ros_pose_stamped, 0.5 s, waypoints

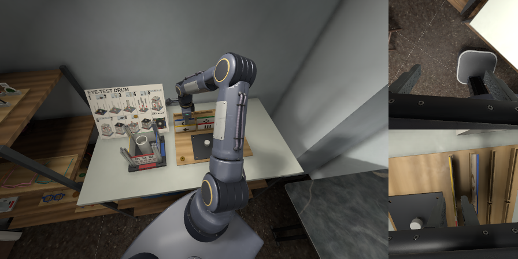R 479 -400 962, 0 1 -100, 82 -57 0, 26. L 424 330 1174, 0 0 -100, 0 -100 0, 110. Base. Head -42 52. Camera 29 -52 1601, 46 -41 -79, -67 -74 0
right_pose: {position: {x: 0.4786, y: -0.4001, z: 0.9618}, orientation: {x: -0.885, y: -0.466, z: -0.002, w: 0.002}}
right_gripper: {position: 0.0260}
left_pose: {position: {x: 0.4235, y: 0.3301, z: 1.1736}, orientation: {x: 1.000, y: 0.000, z: -0.001, w: 0.000}}
left_gripper: {position: 0.1100}
base: {forward: 0.0000, left: 0.0000, turn_left: 0.000}
head: {pan: -0.737, tilt: 0.907}

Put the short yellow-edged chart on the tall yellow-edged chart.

right_pose: {position: {x: 0.4784, y: -0.4005, z: 0.9214}, orientation: {x: -0.883, y: -0.470, z: -0.002, w: 0.001}}
left_pose: {position: {x: 0.4234, y: 0.3307, z: 1.1735}, orientation: {x: 1.000, y: 0.000, z: 0.000, w: 0.000}}
